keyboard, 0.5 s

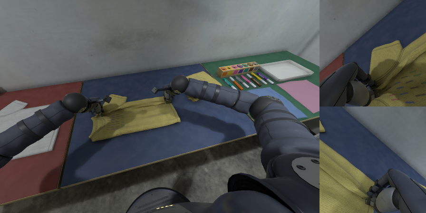R 40 512 494, 0 100 0, -26 0 97, 0, tips 16 36 125, 20 52 126, 6 51 127, -13 47 121, -27 49 110. L -309 513 400, 0 100 0, 26 0 -97, 0, tips 15 -38 125, 22 -52 126, 4 -53 126, -13 -47 122, -28 -49 110. Base. Camera 529, 0 75 66, 100 0 0

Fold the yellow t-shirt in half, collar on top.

R> d4 r20 s7 k1 middle 0 -1 -1 L> d2 r22 s7 k1
